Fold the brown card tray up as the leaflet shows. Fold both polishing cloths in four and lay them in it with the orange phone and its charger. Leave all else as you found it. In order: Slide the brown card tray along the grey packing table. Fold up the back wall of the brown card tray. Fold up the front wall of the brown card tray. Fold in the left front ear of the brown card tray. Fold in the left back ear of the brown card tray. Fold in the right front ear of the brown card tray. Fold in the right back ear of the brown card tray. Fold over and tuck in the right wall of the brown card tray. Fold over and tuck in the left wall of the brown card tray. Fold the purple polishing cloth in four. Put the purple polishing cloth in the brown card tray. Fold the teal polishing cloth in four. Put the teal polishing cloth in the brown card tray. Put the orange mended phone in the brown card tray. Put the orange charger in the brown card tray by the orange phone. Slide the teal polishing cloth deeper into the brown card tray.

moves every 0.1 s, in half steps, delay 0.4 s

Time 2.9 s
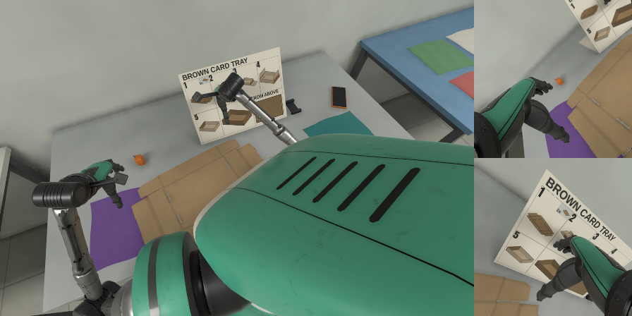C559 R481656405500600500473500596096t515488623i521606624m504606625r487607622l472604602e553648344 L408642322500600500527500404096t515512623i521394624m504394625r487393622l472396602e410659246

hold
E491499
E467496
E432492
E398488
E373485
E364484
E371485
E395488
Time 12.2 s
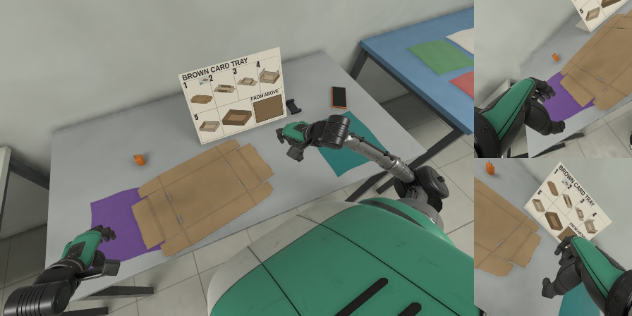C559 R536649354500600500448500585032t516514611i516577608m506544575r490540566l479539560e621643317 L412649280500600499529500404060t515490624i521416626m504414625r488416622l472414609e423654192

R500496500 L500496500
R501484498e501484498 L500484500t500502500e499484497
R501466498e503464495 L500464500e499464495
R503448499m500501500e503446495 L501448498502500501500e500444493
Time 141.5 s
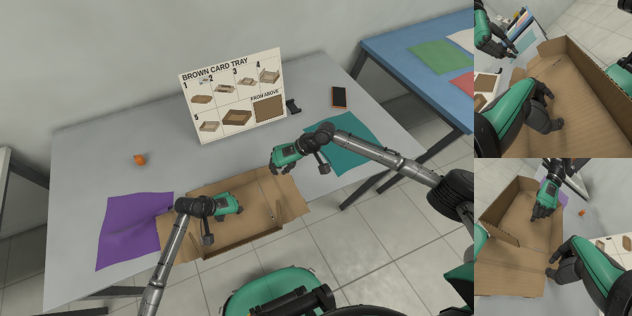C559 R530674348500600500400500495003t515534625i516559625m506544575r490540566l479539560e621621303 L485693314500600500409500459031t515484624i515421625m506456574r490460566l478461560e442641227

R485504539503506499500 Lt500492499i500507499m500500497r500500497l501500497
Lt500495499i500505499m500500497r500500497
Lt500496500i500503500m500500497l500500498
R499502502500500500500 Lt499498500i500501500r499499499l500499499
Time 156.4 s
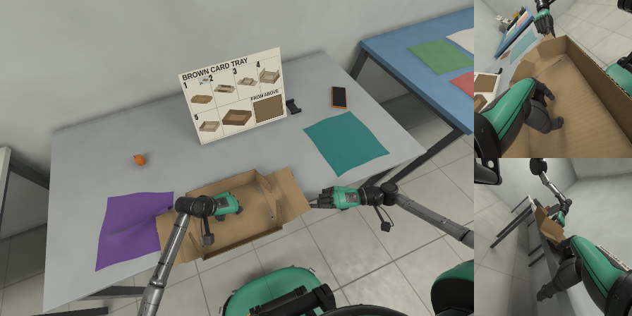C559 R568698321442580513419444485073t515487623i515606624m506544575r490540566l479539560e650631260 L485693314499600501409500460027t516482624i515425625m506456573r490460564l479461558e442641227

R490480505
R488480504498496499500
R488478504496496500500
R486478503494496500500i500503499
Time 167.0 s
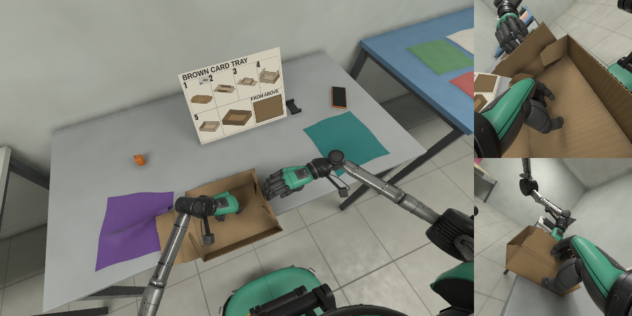C559 R528677325445582481423442474055t515513624i521584625m504581625r488581621l472583610e628638285 L485693314499600501409500460027t515482624i515425625m506456573r490460564l479461558e442641227

R503488503i501500500
R497488503i500499500
R495486502i500499500
R493490502i500499500
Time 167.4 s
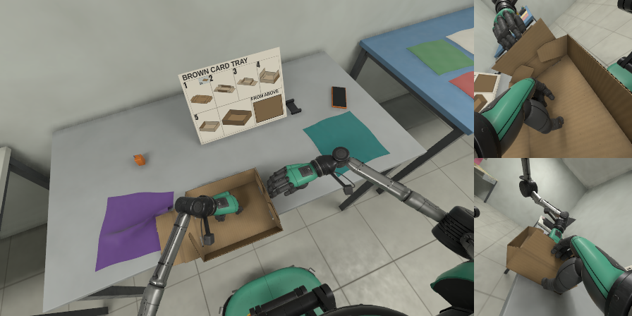C559 R530674325445582481423442474058t515511624i521585625m504582625r488583621l472584610e630636285 L485693314499600501409500460027t516482624i515425625m506456573r490460564l479461558e442641227

R489498500i500499500
R486504497
R486506497
R486506497
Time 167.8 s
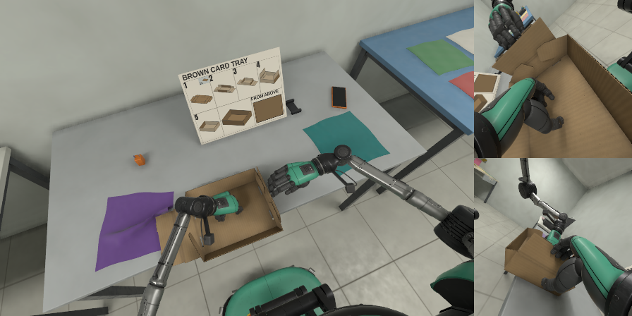C559 R530671325446582481423442474057t515511624i521583625m504582625r488583621l472584610e631636285 L485693314499600501409500460027t516482624i515425625m506456573r490460564l479461558e442641227

R485506499
R485508499
R486510497
R484512496
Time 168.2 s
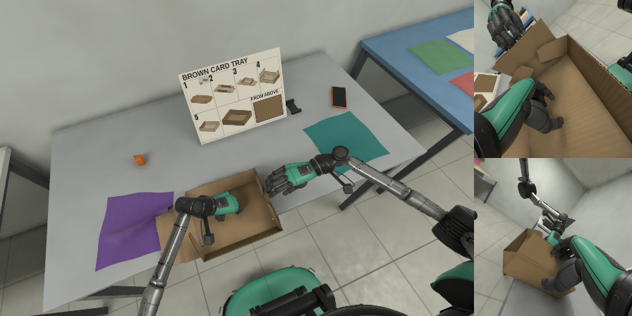C559 R528672325445582481423442474056t515511624i521582625m504582625r488583621l472584610e629636286 L485693314499600501409500460027t516482624i515425625m506456573r490460564l479461558e442641227

R484512496
R485512499501500498500
R485512499
R487510500
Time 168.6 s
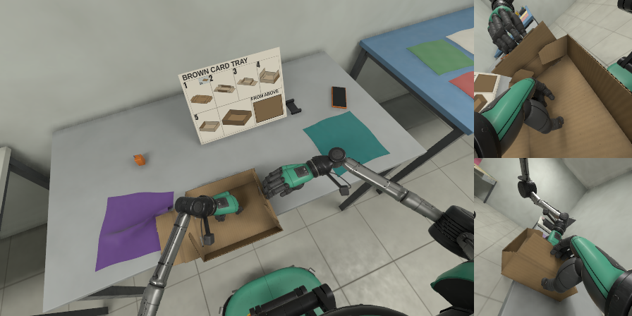C559 R525673324445582481423442474056t515511624i521582625m504582625r488583621l472584610e628638286 L485693314499600501409500460027t516482624i515425625m506456573r490460564l479461558e442641227

hold
hold
R497504501
Ri500499500
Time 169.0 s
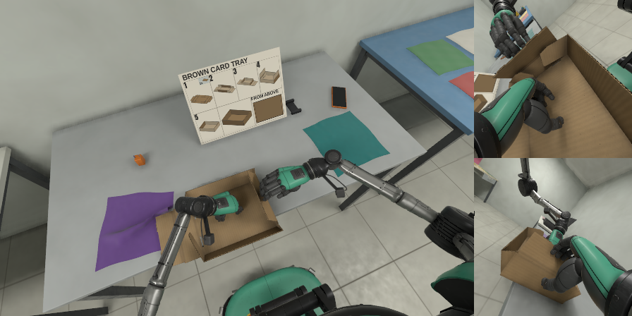C559 R523675323446582481423442474056t515511624i521583625m504582625r488583621l472584610e626639286 L485693314499600501409500460027t516482624i515425625m506456573r490460564l479461558e442641227

R497502501
R497496503501500496500
R497492503502500494500
R497490501502500494500
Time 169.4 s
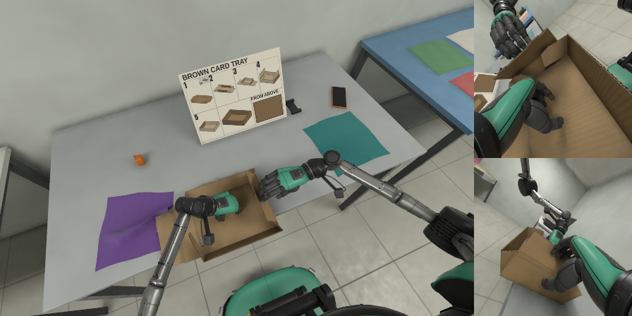C559 R523675323445582481423442474056t515511624i521583625m504582625r488583621l472584610e626639286 L485693314499600501409500460027t516482624i515425625m506456573r490460564l479461558e442641227

R496490500502500494500
R493490502i501503500
R491490501501500496500
R492492499502500494500i500504501
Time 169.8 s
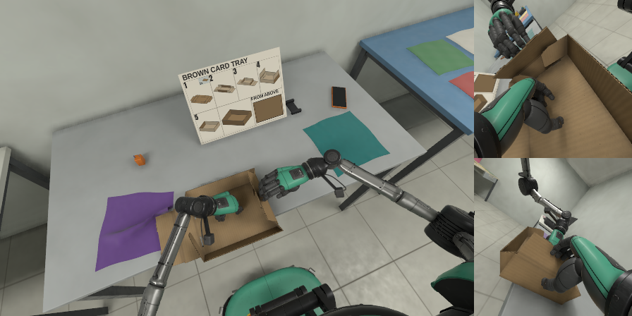C559 R523673323448584482421445473055t515511624i521580625m504582625r488583621l472584610e627638286 L485693314499600501409500460027t516482624i515425625m506456573r490460564l479461558e442641227

R492494499i500504501
Ri500505501
Ri500505500
hold
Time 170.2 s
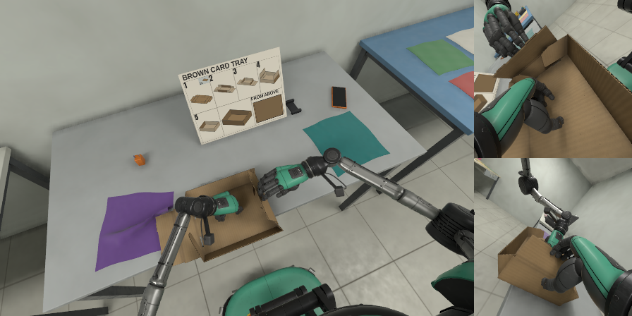C559 R522671322450585483420448472055t515511624i522580625m504582625r488583621l472584610e627636288 L485693314499600501409500460027t516482624i515425625m506456573r490460564l479461558e442641227

hold
R511502506t500498500i500507499m500502500r500502500l500502500
R524504511
R533506514i500506499m500502500
R532506516t500497500i500505500m500503500r500503500l501503500
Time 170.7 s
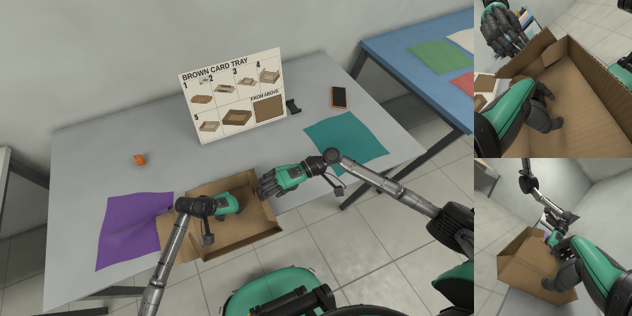C559 R521671322451585484419448472056t515511624i521582626m504582625r488583621l472584610e627636288 L485693314499600501409500460027t516482624i515425625m506456573r490460564l479461558e442641227

R532506516t500496500m500504500r500504500l501503499
R531506514t500497500m500503500e517488500
R531506514i499501500l500501500
R530506516i499500500
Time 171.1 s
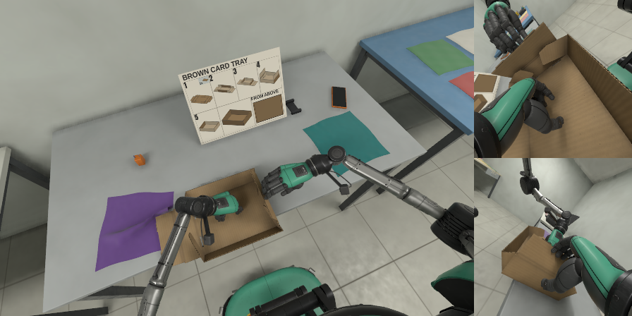C559 R527671324451585484419448472063t515509624i521589625m504584625r488585621l472587609e630635287 L485693314499600501409500460027t516482624i515425625m506456573r490460564l479461558e442641227

R530504516i499499500
R531506514t500498500i500501500m500502500r500502500l500501500
R527510512499500497500i500499500
R524512511i501499500m500502500
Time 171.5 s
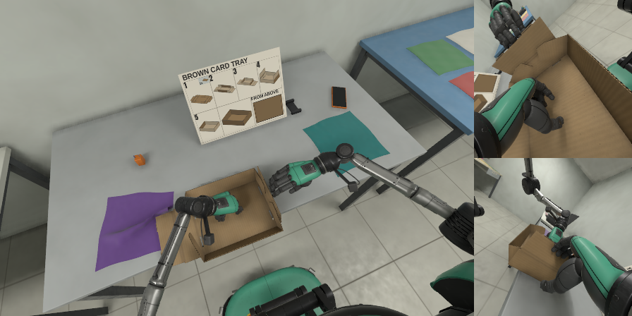C559 R535672327451585484419448472068t515507624i520591625m504587625r488588621l472590609e633633286 L485693314499600501409500460027t516482624i515425625m506456573r490460564l479461558e442642227

R524512511m500502500
R524514511501500498500
R524514511m500501500
R523514513m500499500
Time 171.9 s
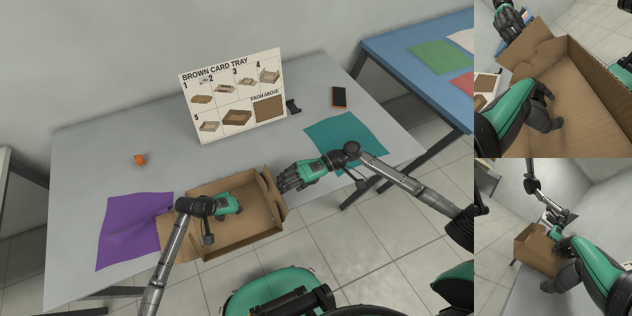C559 R540674329451586483419449472070t515505625i521590625m504589625r488590621l473590609e635632285 L485693314499600501409500460027t516482624i515425625m506456573r490460564l479461558e442642227

R523514513m500499500
R522512510501500498500
R514508507
hold
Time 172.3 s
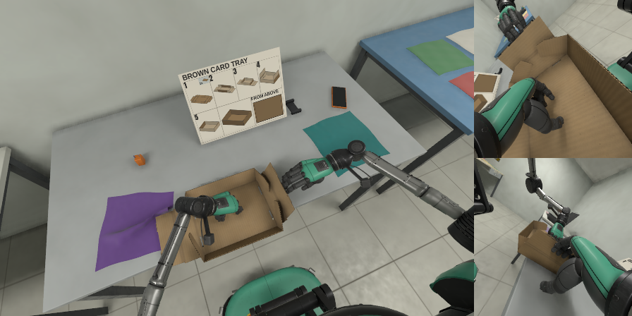C559 R546676331452586484418449472070t515505625i521590625m504590625r488590621l473590609e636632284 L485693314499600501409500460027t516482624i515425625m506456573r490460564l479461558e442642227

hold
hold
hold
hold
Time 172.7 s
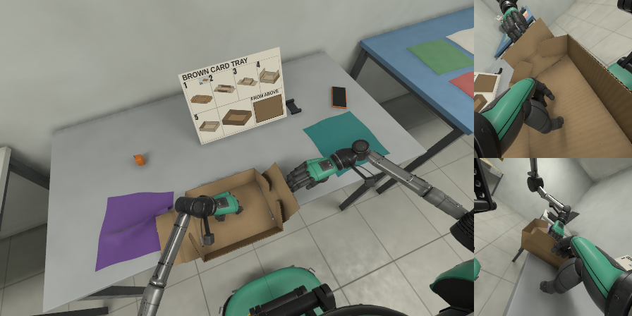C559 R549678332453587484418450472070t515505625i521590625m504589625r488590621l473590609e637632284 L485693314499600501409500460027t516482624i515425625m506456573r490460564l479461558e442642227

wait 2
L498508495t500502500i500497501
L498490495t500507500i500492501m500500501r500500501l500500501
R497500501 L500470496t500513500i500487500
L501456498500498500500t500502500i500499500m500500502r500500502l500500501
L500462489497490503500t500503500i500498500m500500501r500500501
L500476483494480504500t500506500i500494500
L499486478493474506500t500514500i500486500
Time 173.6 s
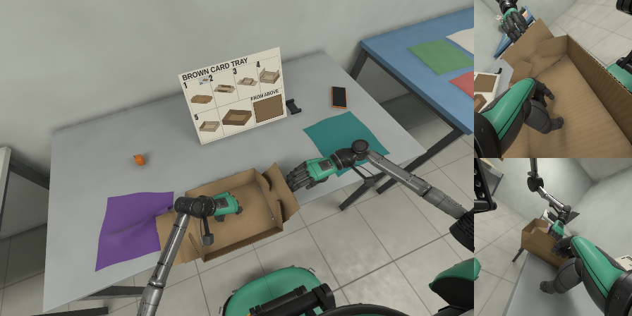C559 R549678332453587484418450472070t515505625i521590625m504589625r488590621l473590609e637632284 L485692313500600500408500460033t515486624i515419626m506456573r490460565l479461559e441641226

L499488478493472508500t499517500i500484500
L500486477493472508500t500516498i501485498
L500484477492472505500t500510498
L500486477492472505500i500496499
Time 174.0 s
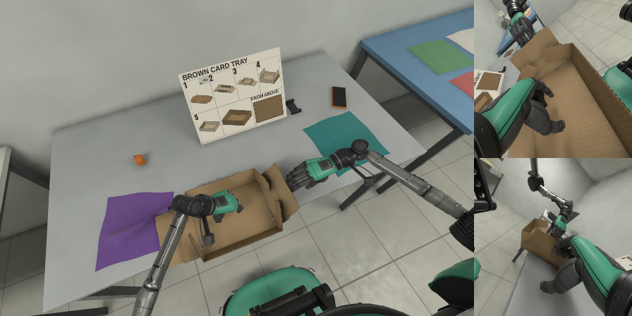C559 R549678332453587484418450472070t515505625i521590625m504589625r488590621l473590609e637632284 L485685311498600497413497452044t515493624i515412626m506456574r490460566l479461559e438640223

L498486478493472508500
L498486478493474508500
L498486478493474508500
L498486478491472507500
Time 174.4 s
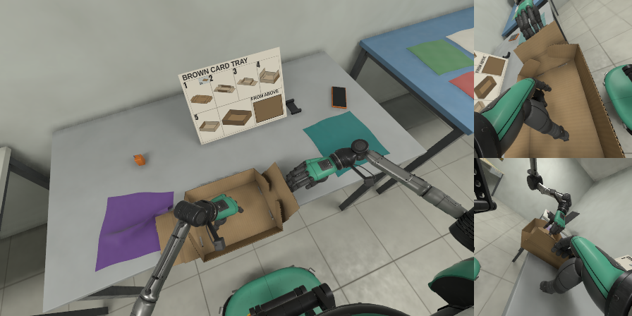C559 R548678332453587484418450472070t515505625i521590625m504589625r488590621l473590609e637632284 L485682306494599491424490435071t515511623i516395624m506456574r490460566l479461559e436639219

L499486478491472507500
L499486478492472505500
L500486477493474506500
L498486476493474508500
